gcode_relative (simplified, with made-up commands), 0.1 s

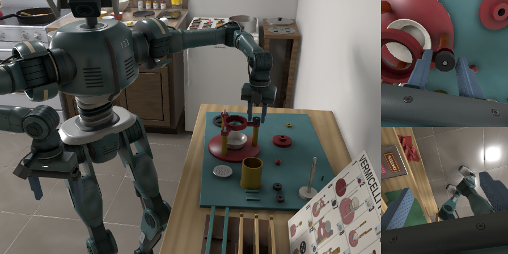R 404 -312 1014, 0 -1 -100, -72 -69 1, 96. L 415 391 990, 0 0 -100, 85 53 0, 35. Base. Camera 1151 -480 1608, -68 53 -50, 62 78 -1

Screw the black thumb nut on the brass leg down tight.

T2 G91 G1 X0.0 Y0.1 Z-0.3 A0.0 B0.0 C11.7 S35.3
